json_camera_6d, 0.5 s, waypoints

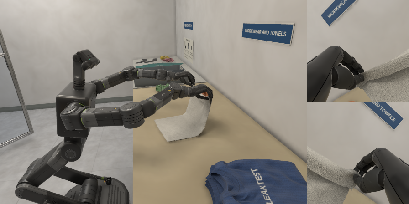R 310 -22 1170, 69 60 41, 69 -72 -10, 0, tips 15 45 121, 20 62 126, 3 58 126, -13 51 122, -27 53 110. L 266 -122 1392, 71 64 30, -70 68 22, 0, tips 15 -39 125, 21 -54 126, 5 -54 126, -12 -47 121, -28 -49 109. Base. Camera 1458, -6 -93 -37
{"right": {"position": [0.310, -0.022, 1.170], "rotation": [-0.237, -0.349, 0.907, 0.685, -0.722, -0.099], "gripper": 0.000, "thumb": [0.015, 0.045, 0.121], "index": [0.020, 0.062, 0.126], "middle": [0.003, 0.058, 0.126], "ring": [-0.013, 0.051, 0.122], "little": [-0.027, 0.053, 0.110]}, "left": {"position": [0.266, -0.122, 1.392], "rotation": [0.063, 0.369, -0.927, -0.704, 0.675, 0.221], "gripper": 0.000, "thumb": [0.015, -0.039, 0.125], "index": [0.021, -0.054, 0.126], "middle": [0.005, -0.054, 0.126], "ring": [-0.012, -0.047, 0.121], "little": [-0.028, -0.049, 0.109]}, "base": [0.000, 0.000, 0.000]}

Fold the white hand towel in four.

{"right": {"position": [0.290, -0.001, 1.176], "rotation": [-0.287, -0.345, 0.893, 0.754, -0.657, -0.012], "gripper": 0.000, "thumb": [0.019, 0.070, 0.108], "index": [0.020, 0.040, 0.117], "middle": [0.005, 0.046, 0.120], "ring": [-0.013, 0.051, 0.122], "little": [-0.027, 0.053, 0.110]}, "left": {"position": [0.220, -0.112, 1.385], "rotation": [0.116, 0.367, -0.923, -0.780, 0.609, 0.145], "gripper": 0.000, "thumb": [0.020, -0.076, 0.105], "index": [0.019, -0.032, 0.116], "middle": [0.005, -0.043, 0.121], "ring": [-0.012, -0.047, 0.121], "little": [-0.028, -0.049, 0.109]}, "base": [0.000, 0.000, 0.000]}
